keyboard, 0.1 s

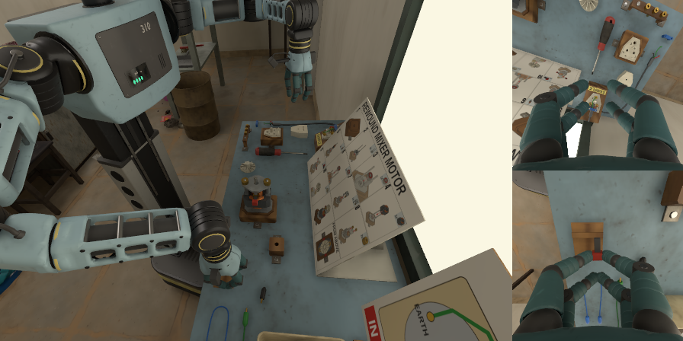R -111 570 224, 0 100 0, 100 0 -8, 8, tips 18 -12 130, 19 12 130, -19 5 131, -19 -6 131. L 105 369 714, 0 100 0, -22 0 97, 24, tips 19 20 131, 19 -20 131, -19 -20 131, -19 21 131. Base. Camera 619, -5 70 71, 100 7 0

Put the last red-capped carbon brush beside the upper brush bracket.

R> d2 r5 w8 e5 x8 L> x1
